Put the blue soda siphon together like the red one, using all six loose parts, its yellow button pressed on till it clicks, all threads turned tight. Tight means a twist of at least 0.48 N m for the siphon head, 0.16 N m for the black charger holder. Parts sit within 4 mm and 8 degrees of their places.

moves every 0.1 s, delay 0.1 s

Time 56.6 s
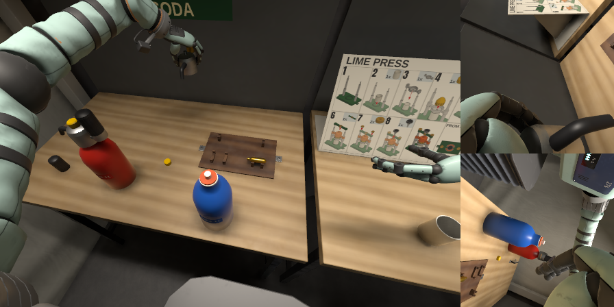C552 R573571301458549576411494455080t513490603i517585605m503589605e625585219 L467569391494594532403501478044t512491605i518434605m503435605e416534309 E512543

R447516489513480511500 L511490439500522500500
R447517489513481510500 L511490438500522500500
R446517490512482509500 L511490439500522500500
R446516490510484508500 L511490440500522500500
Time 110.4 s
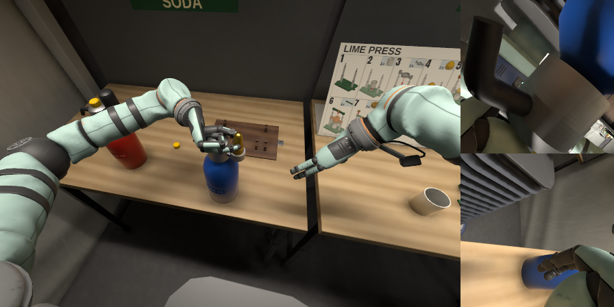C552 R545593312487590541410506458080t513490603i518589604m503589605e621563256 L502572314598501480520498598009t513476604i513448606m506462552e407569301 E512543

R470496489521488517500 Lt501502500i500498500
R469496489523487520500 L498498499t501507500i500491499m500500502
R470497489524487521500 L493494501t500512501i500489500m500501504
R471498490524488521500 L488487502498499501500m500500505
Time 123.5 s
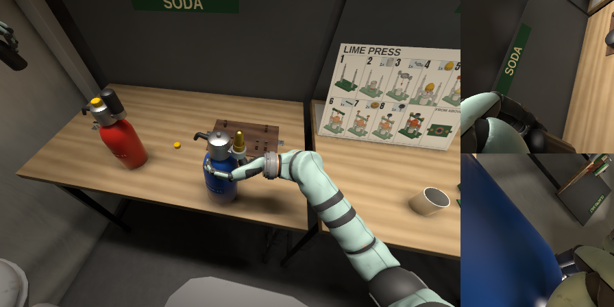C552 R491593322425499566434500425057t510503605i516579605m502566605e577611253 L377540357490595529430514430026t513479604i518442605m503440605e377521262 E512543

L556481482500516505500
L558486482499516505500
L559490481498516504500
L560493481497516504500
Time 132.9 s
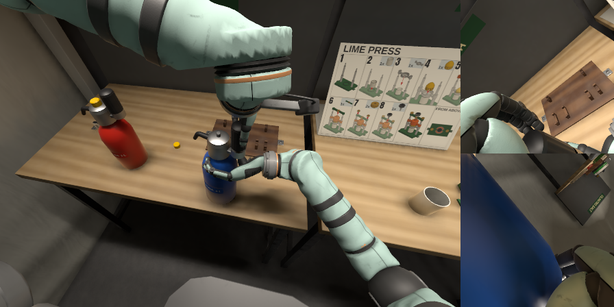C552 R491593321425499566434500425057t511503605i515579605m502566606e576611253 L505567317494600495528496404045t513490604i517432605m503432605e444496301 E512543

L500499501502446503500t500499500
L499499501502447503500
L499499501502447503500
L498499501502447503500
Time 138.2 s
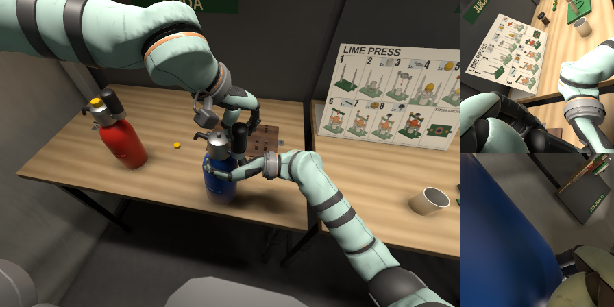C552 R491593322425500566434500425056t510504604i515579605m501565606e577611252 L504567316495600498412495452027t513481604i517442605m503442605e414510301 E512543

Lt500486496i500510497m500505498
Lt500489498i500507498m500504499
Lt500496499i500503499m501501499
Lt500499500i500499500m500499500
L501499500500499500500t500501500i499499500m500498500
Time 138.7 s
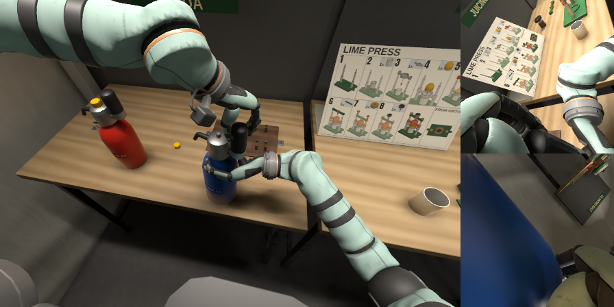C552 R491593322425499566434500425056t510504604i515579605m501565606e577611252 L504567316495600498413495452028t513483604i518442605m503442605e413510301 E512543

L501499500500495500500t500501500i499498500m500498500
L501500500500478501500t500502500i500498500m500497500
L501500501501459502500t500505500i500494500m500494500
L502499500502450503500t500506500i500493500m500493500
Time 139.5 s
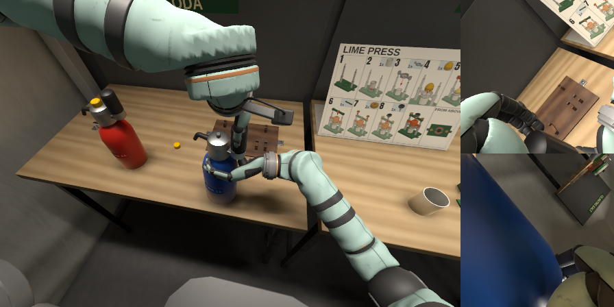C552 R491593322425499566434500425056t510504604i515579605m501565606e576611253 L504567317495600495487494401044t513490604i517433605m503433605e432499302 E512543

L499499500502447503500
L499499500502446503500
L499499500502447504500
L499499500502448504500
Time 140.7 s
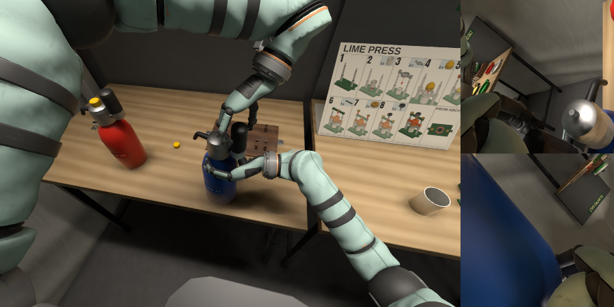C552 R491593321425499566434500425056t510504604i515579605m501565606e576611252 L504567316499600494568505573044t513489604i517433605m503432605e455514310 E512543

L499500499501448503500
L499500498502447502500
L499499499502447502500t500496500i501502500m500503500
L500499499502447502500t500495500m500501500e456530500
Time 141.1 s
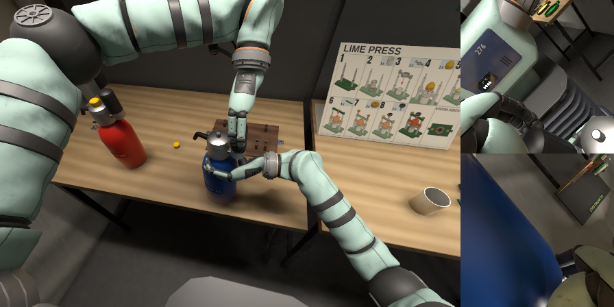C552 R491593321425499566434500425056t510504604i515579605m501565606e576611252 L503567316498600496505504600044t513489604i517433605m503432605e442526314 E512543

L501499499502451502500t501489499i500506500m500503500
L502499499501469500500t500496500i500504500m500504500
L502499499500489499500t500496500i500504500m500505500
Lt500502500i500504500m500505500
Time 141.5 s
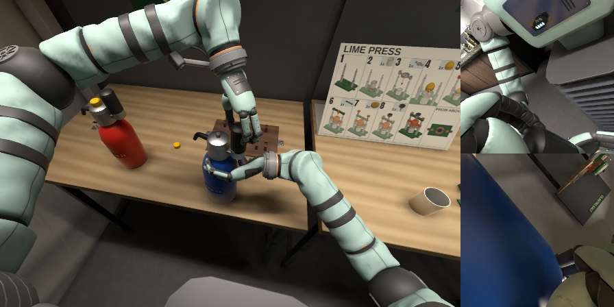C552 R491593321425499566434500425056t510504604i515579605m501565606e577611252 L504567316498600497442502582033t513482604i518437605m503436605e427535313 E512543

Li500504500m500505500
Li500499500m500505500
Lt500501500m500505500
Lt500497500i500502500m500501500
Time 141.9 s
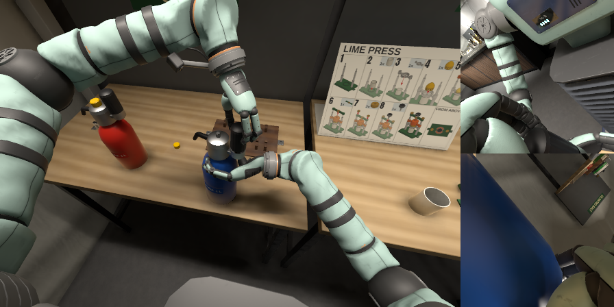C552 R491593321425499566434500425056t510504604i515579605m501565606e577611252 L504567316499600496441502581031t513484604i518438605m503442606e426535313 E512543

Lt500489499i500508499m501503499
Lt501489498
L500499500500504500500t501489498i499507498m500504498
L500500500500522500500t501487497i499509498m500505498
L500500500499542499500t501485497i499511498m500506498
L501500501498551498500t500484496i500512497
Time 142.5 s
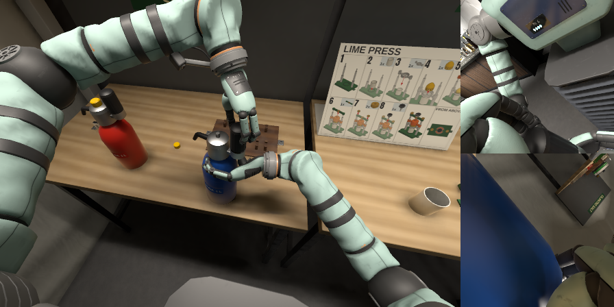C552 R491593321425499566434500425056t510504604i515579605m501565606e577611252 L504567316498600497461502592027t514481604i517440605m503442605e434532315 E512543

L501500501498553497500t500482495i500513497m501507498
L500500501498553497500t501480494i500515496m501508497
L499499501499553498500t501479493
L500499501499553497500t501482494i499513496
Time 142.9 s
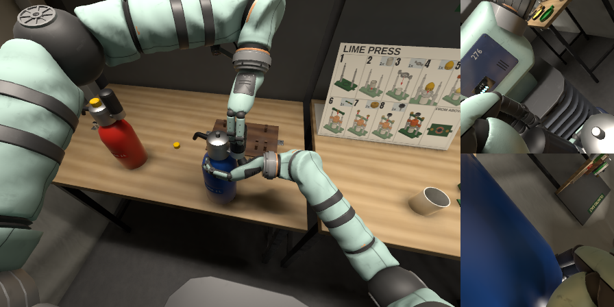C552 R490593321425499566434500425056t510504604i515579605m501565606e576611252 L503567316499600494539506592027t513480604i519441605m503442605e452518312 E512543

L500500501498554497500t501487496i499510497m500506498
L500500501498554498500
L500499501499553497500t501486497
L500499501498552497500t502485497i499509498
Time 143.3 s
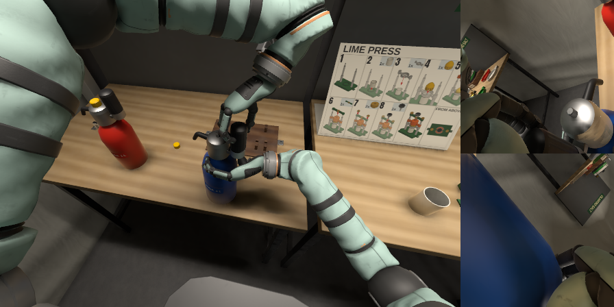C552 R490593322425499566434500425056t510504604i515579605m501565606e576610253 L503567317497600493590506544027t512481604i518441605m503442605e461507306 E512543

L500499501498553497500t502482496i499510498
L501499500498553497500t502480495i499512497m501506498
L501499500498552497500t503477493i499513496m501507498e480489497
L501499500498553497500
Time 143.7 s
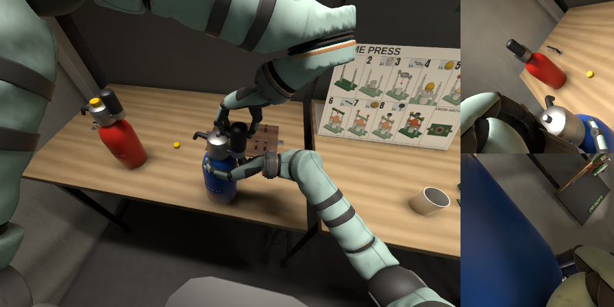C552 R491593322424499566434500424056t510504604i515579605m501565606e576610253 L504567317495600493590501456027t513481604i518442605m503443605e457498301 E512543

L501500500498553497500
L501499500498552497500t502478493
L500499500498552497500
L500499499498552497500e452512505
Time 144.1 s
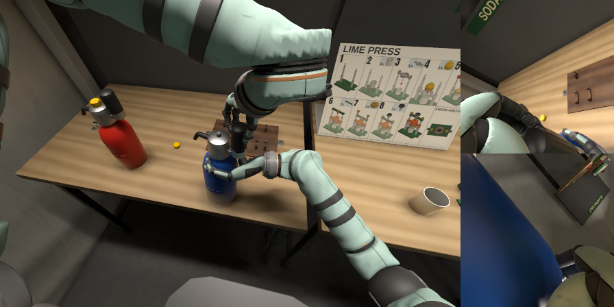C552 R491593322424499566434500424056t510503604i515579605m501565606e576610253 L504568317494600494540497408027t513481604i517442605m503443605e447496301 E512543

L500499499498552497500
L500499500497552497500
L500499499497552497500
L500499499497552497500
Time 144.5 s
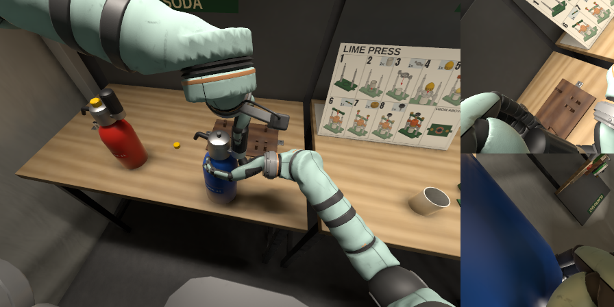C552 R491593322425499566434500425056t510503604i515579605m501565606e577610253 L504568316493600497452494412027t514481604i517441605m503443605e421504302 E512543

L500499500497548497500
L500499501498530497500
L501499501t500478493i500514496
L501499500499501499500
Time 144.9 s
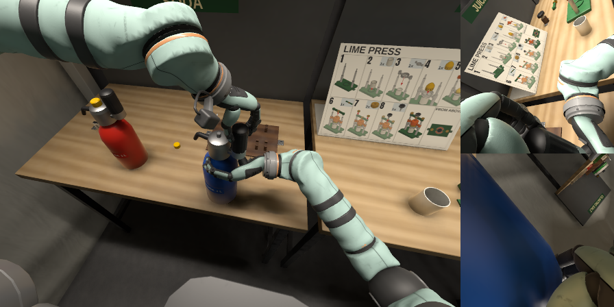C552 R491593321425499566434500425056t510504604i515579605m501565606e577611252 L504568316495600498413495451027t514481604i517441605m503443605e414510301 E512543

hold
Lt499483495i499510497m501505498
Lt500494499i500504499m500502499
L501499500500499501500t500501500i500499500m500499500
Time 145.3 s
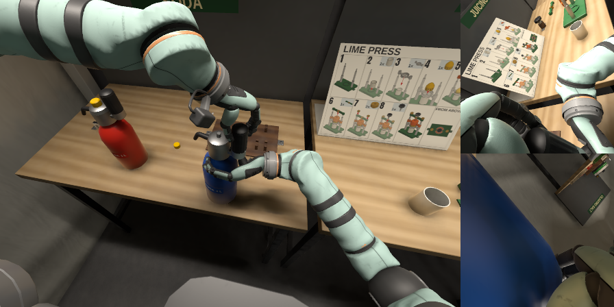C552 R491593321425499566434500425056t510504604i515579605m501565606e577611252 L504568316496600498412495452027t514482604i518441605m503443605e413511301 E512543

Li500499500m500499500
L501499500500495500500t500501500i500498500m500498500
L501499500500477501500t500501500i500497500m500497500
L501499500501458502500t500504500i500494500m500493500
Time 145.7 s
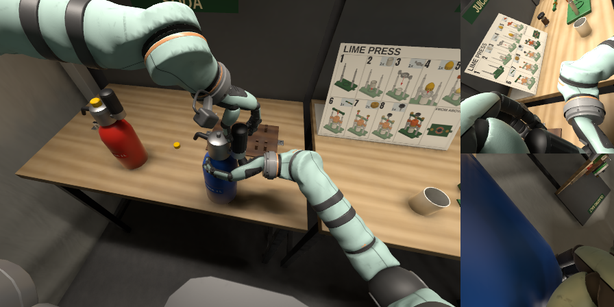C552 R491593321425499566434500425056t510504604i515579605m501565606e577611252 L504568316495600497417494445032t514484604i518439605m503441605e414510301 E512543

L501499500502448502500t500506500i500494500m500492500
L501499500502445503500
L501499501502444503500t499502500
L501499501503444503500
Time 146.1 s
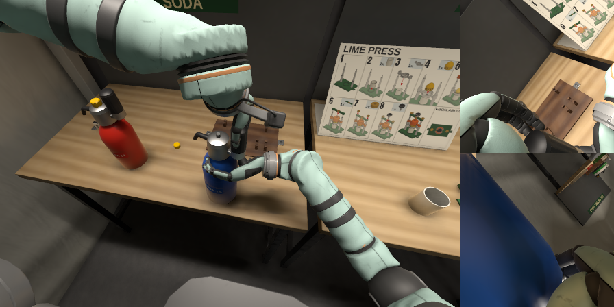C552 R491593321425499566434500425056t510504604i515579605m501565606e577611253 L504568317495600494479493402044t513490604i518433605m503433605e427502302 E512543

L500499500503445503500
Rt510528497 L499499499503445503500t500499500
L499499500502444503500
L499500500502445503500
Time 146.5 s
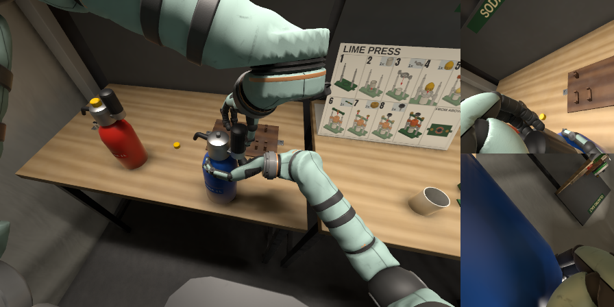C552 R491593321425499566434500425056t510504604i515579605m501565606e576611253 L504568317496600494559498420044t513489604i518433605m503433605e448497302 E512543

L499500499502446503500
L499499499502445503500
L499499499501445503500
L499500499501446503500
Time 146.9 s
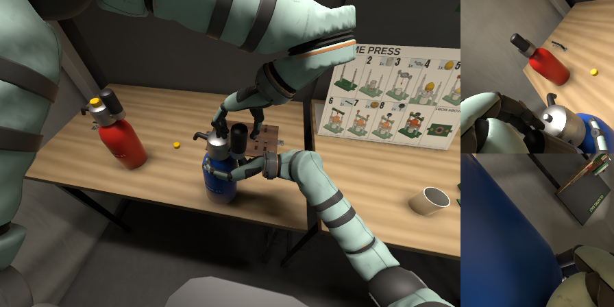C552 R491593321425499566434500425056t510504604i515579605m501565606e576611252 L504568317497600494600503491044t513489604i518433605m503433605e461500302 E512543

L499500500502446502500
L499499500502447502500e484529518
L499499499502447502500
L498500499502446503500
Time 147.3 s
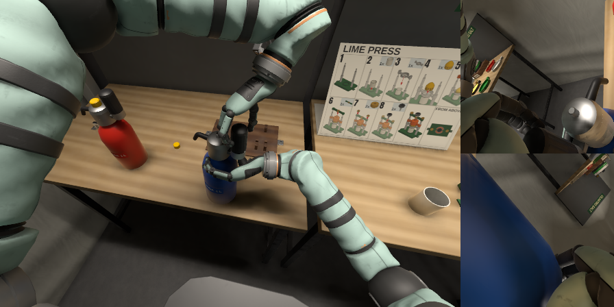C552 R491593321425499566434500425056t510504604i515579605m501565606e576611252 L504567316499600495567505574044t513489604i518433605m503433605e456514310 E512543

L499500499502445503500
L499500499502445502500
L500499499502445502500
L500499499502445502500t500497500i500502500m501502500
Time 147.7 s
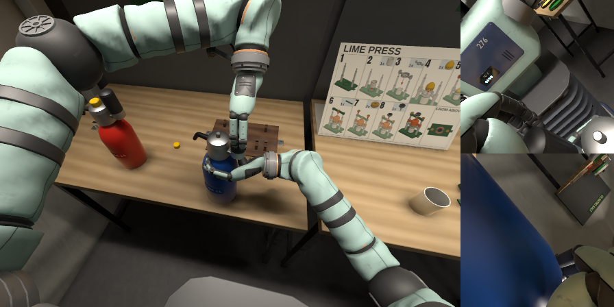C552 R491593321425499566434500425056t510504604i515579605m501565606e577611252 L504568316498600497489503599044t513489604i518433605m503433605e439530315 E512543

L501499499502445502500t500496500m501501500
L501499499502449501500t501488499i499507500m500504500
L501499499501469500500t500496500i500504500m500504500
L501499499500489499500t500497500i500504500m500505500
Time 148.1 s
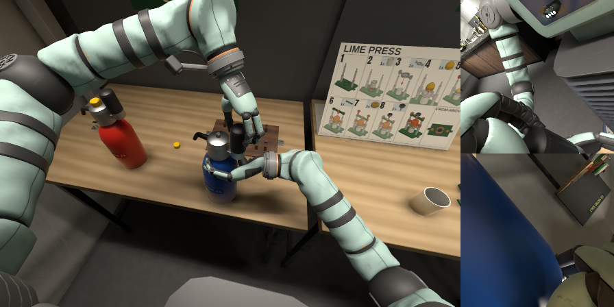C552 R491593321425499566434500425056t510504604i515579605m501565606e577611252 L504568316497600497430500572034t513482604i518437605m503435605e425537313 E512543

Lt500503500i500504500m500505500
Lm500505500
Li500499500m500505500
Lm500505500
Lt500495500i500503500m500501500
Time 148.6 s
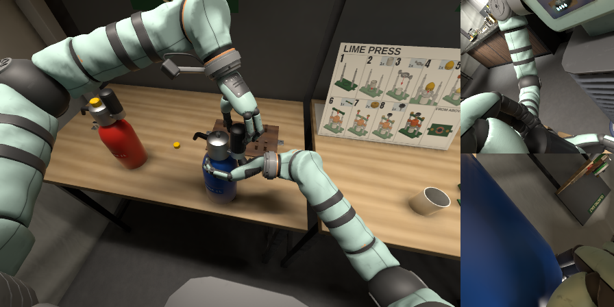C552 R491593321425499566434500425056t510504604i515579605m501565606e577611252 L504568316498600497427501569032t513485604i518439605m503442605e423538313 E512543

Lt501482497i499512498m500504498
L501499500t501481496i499513497m500505498
L501499500500504500500t502481495m500507497
L500499500500521500500t502478494i500514496m500508497
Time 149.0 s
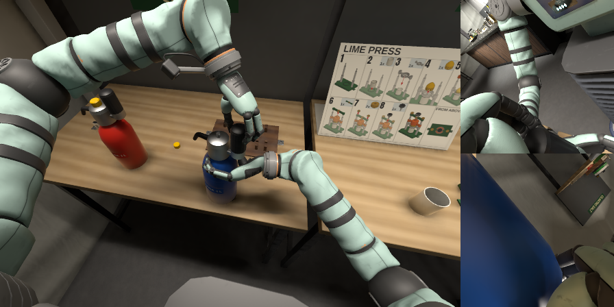C552 R491593321425499566434500425056t510504604i515579605m501565606e577611252 L504568316498600497428501569028t512482604i517442605m503442605e423538313 E512543

L499500500499540499500
L500499500498549498500
L501499500498550498500t501476492i499517494m501508497
L501500501499550498500t502473491i499519494m501509497
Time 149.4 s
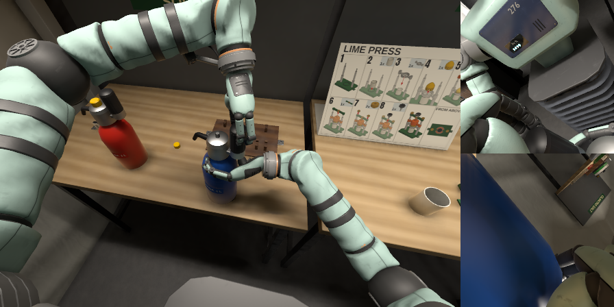C552 R490593321425499566434500425056t510504604i515579605m501565606e576611252 L503568316498600496479503598027t513481604i518441605m503443605e434533315 E512543

L500500501499550498500t502473490
L500499500499550498500t502473490i499519493m501510496
L500499501498551497500t503471489i499521492m501511496
Rt511528497i500476500 L500500501498551497500
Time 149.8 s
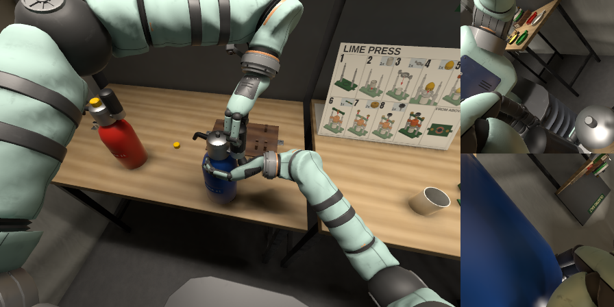C552 R490593321425499566434500425056t510504604i515579605m501565606e576610252 L503568316498600495552505585026t513481604i517441605m503443605e451520312 E512543

L500500501499551498500
L500499501499551498500
L500499501498550498500
L500500501498550498500
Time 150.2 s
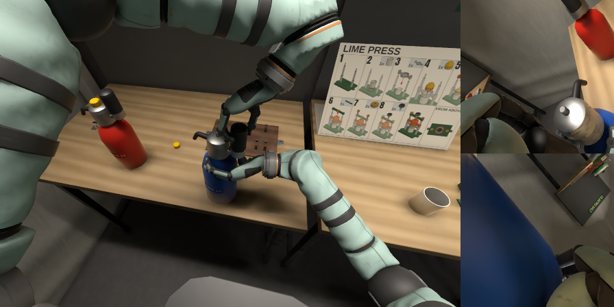C552 R490593322424499566434500424056t510504604i515579605m501565606e576610253 L503568317497600494597504524026t513481604i517442605m504443605e461506305 E512543

L500500501498550497500
L500500501498550497500
L501500500498547498500e481492499
L501499500499529498500
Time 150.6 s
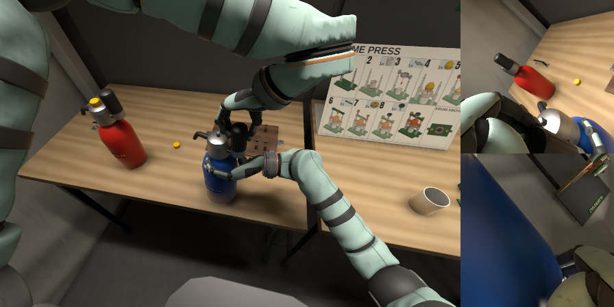C552 R491593322424499565435500424056t510503604i514579605m501565606e576610253 L504568317495600494587501451026t513481604i517442605m504443605e459498301 E512543

L500499500499510499500
hold
L501499500500500499500
hold
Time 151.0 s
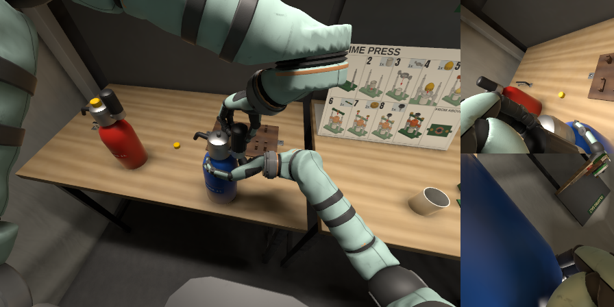C552 R491593322424499566434500424056t510503604i514579605m501565606e576610253 L504568317495600494577500436026t513481604i517442605m504443605e456498301 E512543

L501499500500502499500
L501499500499515499500
L501499500498530498500t502470488i500520493m500509496
L500499500498537497500
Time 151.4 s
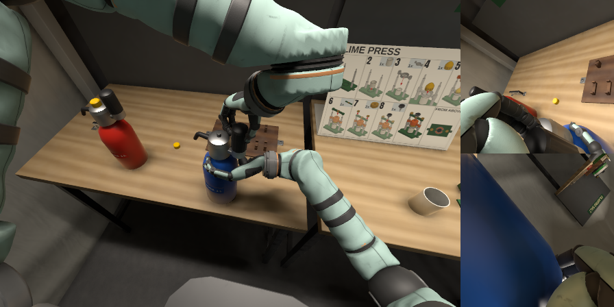C552 R491593322424499565435500424056t510503604i514578605m501565606e576610253 L504568317494600494560499420026t513481604i517442605m503443605e452497301 E512543

L500499499498538497500
L501499499498538497500
L501499499498538498500
L501499499498538498500
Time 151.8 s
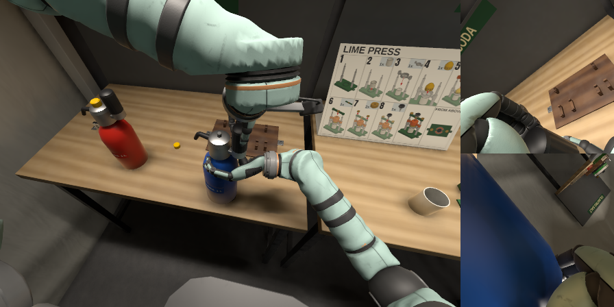C552 R491593322425499566434500425056t510503604i514578605m501565606e577610253 L504568317493600495507496400026t516481604i516442605m503444604e439497301 E512543

L502499499498536497500t498471489m501508498
L501499500499523497500
Lt494471489m501506498
L502499500499502499500
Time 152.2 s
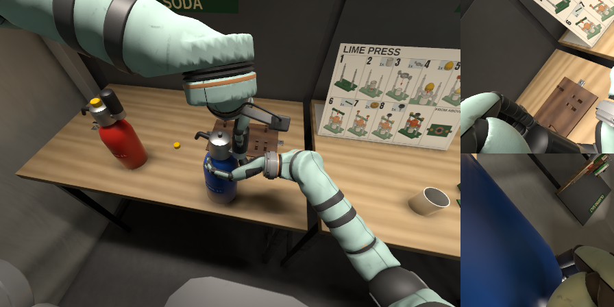C552 R491593322425499566434500425055t510503604i514578605m501565606e577611252 L504568317494600497473495404025t519481604i516442605m503445604e429500302 E512543

Lt492470489i502521493
hold
L501499500499503499500
L501499500499517498500t491470489
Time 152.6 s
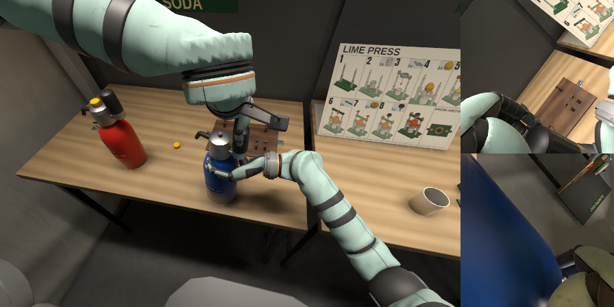C552 R491593322425499566434500425055t510503604i514578605m501564606e577611252 L504568317493600496471494404025t519481604i519442605m503446604e429501302 E512543

L501499500498529498500
L500499500498522498500t490470488i498519493m502507497
hold
Lt487471488i498518493
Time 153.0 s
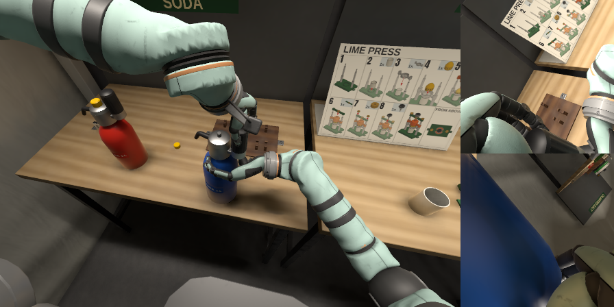C552 R491593322425499566434500425055t510503604i514577605m501564606e577611252 L504568317494600497447494416024t520481604i520443605m503444605e423504302 E512543

Rt509529497i503479500
Lt493477492i498512496m501507498
Lt498492498i499503499m500503499
Lt502501500i500498501m500501500
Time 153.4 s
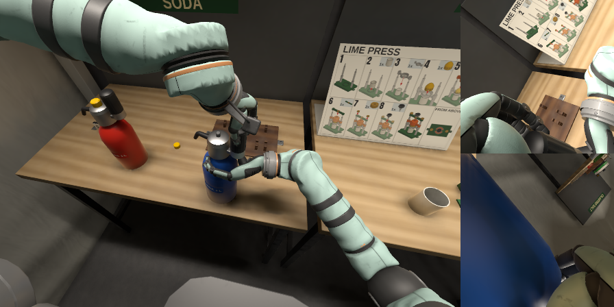C552 R491593322425499566434500425055t510503604i514577606m502564606e576611253 L504568317494600497446494416025t518481604i519445604m503443605e422504302 E512543

Lt501501500i500497501m500499500
Lt500501500i500497500m500498500
Lt499501500i500497500m500497500
Lt498504500i500494500m500494500
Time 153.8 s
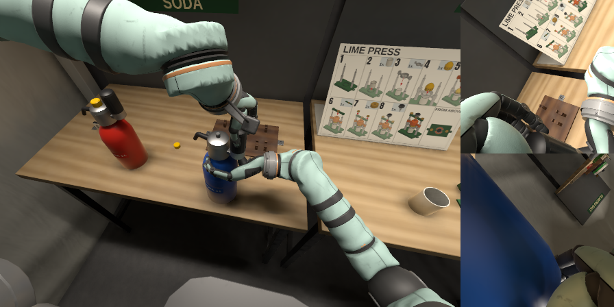C552 R491593322425499566434500425054t510504604i514577606m502564606e576611253 L505568317494600496446494416030t520484604i520442605m503442605e422504302 E512543

L501499500500500500500t495504500i499495500m500494500
Lt493503500i499496500
Lt492501500i499498500
L500498500t493502500i499496500m501497500
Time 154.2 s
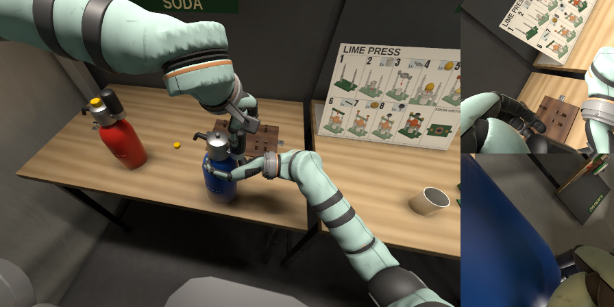C552 R491593322425499566434500425054t510504604i514577606m502565606e577611253 L505568317494600496446494416040t514489604i519436605m503436605e422504302 E512543

L500494500t494503499i499495500m501496500
L500487500t497502500
L501477500t502500500
L501469500t503501500i500498500m500497500
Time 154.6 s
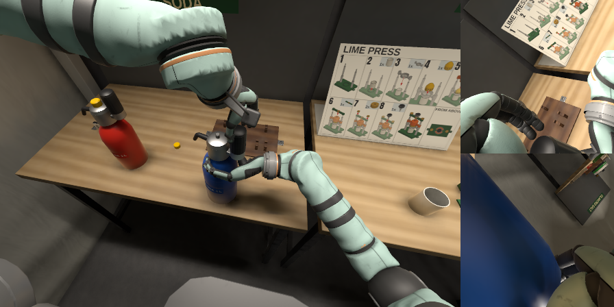C552 R491593321425499566434499425054t510504604i514577606m502565606e577611252 L505564317494600496446494416047t509491604i518432605m504432605e421503301 E512543

L501465500t503506500i500493500m500492500
L501466500
L500475500
L500484500
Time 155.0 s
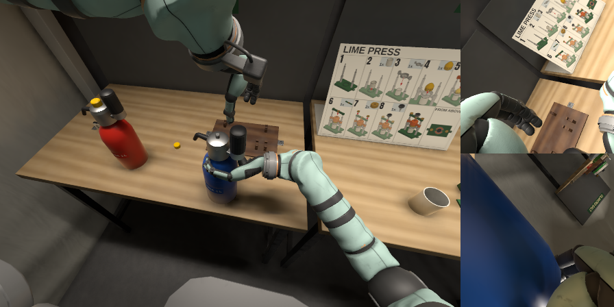C552 R491593322425499566434500425054t510504604i514577606m502565606e577611253 L505550317495600496446494416058t512496604i518425605m504425605e420498297 E512543

L501492500
L501497500
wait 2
Li500499500m500501500
Lt501503501i499496501m500510499
Lt500508500i497491500m500526486
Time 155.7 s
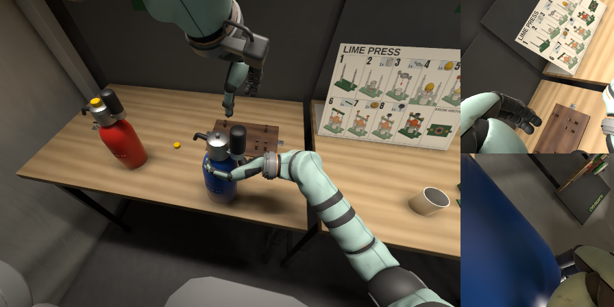C552 R491593322425499566434499425054t510504604i514577605m502565606e577611253 L505548317494600496446494416060t512497604i518424605m504425605e420497296 E512543

Lt500511499i496489499m501536467
Lt500510498i496491498m502527462
Lt500507499
hold
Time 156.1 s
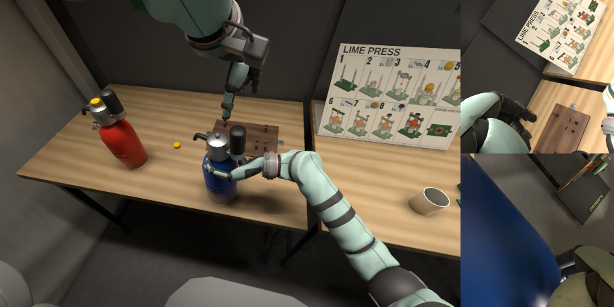C552 R491593322425499566434499425053t510505604i514577605m502565606e577611253 L505548317494600496446494416058t513507604i514413604m505460575e420497296 E512543

Lm500501495
hold
L500500501m500500499
L499505509498494499500
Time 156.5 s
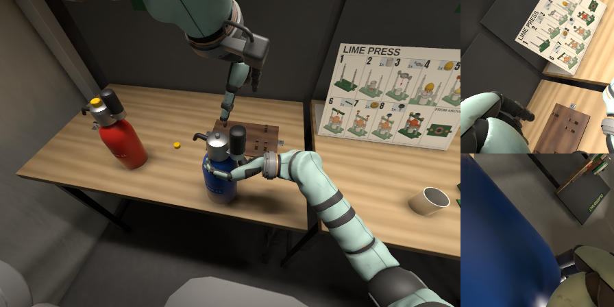C552 R491593322425499566434499425053t510505604i514577606m502565606e577611253 L505548317494600496446494416061t513511603i513411604m505463562e420497296 E512543

L494520530493480498500
L484542556488462496500
L467569576487444497500
L445592584490432500500
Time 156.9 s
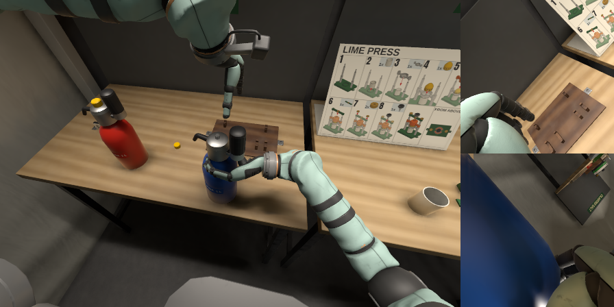C552 R491593322425499566434499425053t510505604i514577605m502565606e576611253 L497566339506598480496480402061t513511603i513411604m505463563e422506304 E512543

Rt504529497i503481500m502493497 L422605577497427506500
L406605560504431511500
L406589539510443515500
L421565521511458515500
